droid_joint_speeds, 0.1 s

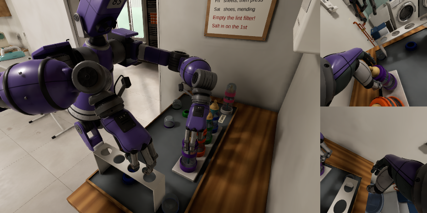R joints 127 68 -98 107 71 -72 52, 528 -317 1142, 1 0 -100, 99 -17 0, 42, tips 15 18 124, 24 75 125, 7 75 125, -10 40 66. L joints 100 11 -78 63 94 -61 -28, 573 -87 1043, 1 -2 -100, -26 96 -2, 62, tips 17 -8 124, 25 -85 125, 6 -85 126, -10 -41 60. Torso joints 487. Base. Camera 733 -527 1477, -47 71 -53, 84 54 -2

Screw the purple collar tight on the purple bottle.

[0.00, 0.00, 0.00, 0.00, 0.00, 0.00, 0.00, 0.56, 0.000, 0.000, 0.000, 0.000, 0.000, 0.000, 0.000, 0.000, 0.000, 0.000, 0.000, 0.000, 0.00, 0.00, 0.00, 0.00, 0.00, 0.00, 0.00, 0.35, 0.004, -0.021, 0.000, 0.000, 0.000, 0.000, 0.000, 0.000, 0.000, 0.000, 0.005, 0.011, 0.000, 0.000, 0.000, 0.00]
